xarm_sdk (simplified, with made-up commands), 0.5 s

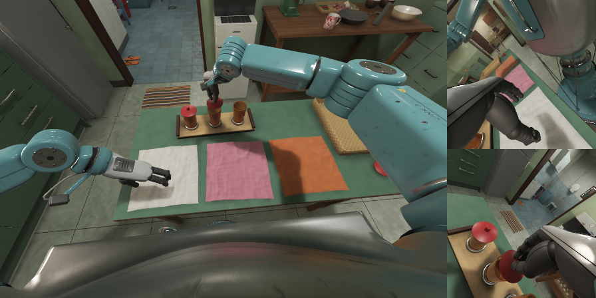R 605 -14 948, 0 0 -100, 93 38 0, 5, tips 16 35 124, 21 53 125, 4 57 125. L 298 200 903, 1 0 -100, 0 100 0, 75, tips 15 -1 124, 21 -91 125, 4 -91 125. Base. Camera 135 -7 1346, 51 -5 -86, -10 -100 0
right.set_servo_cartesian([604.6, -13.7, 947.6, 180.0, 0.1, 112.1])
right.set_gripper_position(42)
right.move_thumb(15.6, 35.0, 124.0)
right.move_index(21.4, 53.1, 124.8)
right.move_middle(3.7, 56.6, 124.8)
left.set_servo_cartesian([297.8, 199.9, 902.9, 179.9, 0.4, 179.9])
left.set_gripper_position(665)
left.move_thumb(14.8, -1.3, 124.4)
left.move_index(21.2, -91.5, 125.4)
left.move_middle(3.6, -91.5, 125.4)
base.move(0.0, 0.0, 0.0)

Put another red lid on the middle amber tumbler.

right.set_servo_cartesian([604.9, -12.1, 933.9, 179.8, 0.1, 112.1])
right.set_gripper_position(0)
right.move_thumb(15.4, 41.2, 121.8)
right.move_index(21.0, 50.6, 124.0)
right.move_middle(4.1, 52.2, 122.6)
left.set_servo_cartesian([297.6, 199.8, 902.7, 179.9, 0.4, 179.9])
left.set_gripper_position(667)
left.move_thumb(14.8, -1.4, 124.4)
left.move_index(21.2, -90.8, 125.4)
left.move_middle(3.6, -91.7, 125.4)
base.move(0.0, -0.2, 0.0)
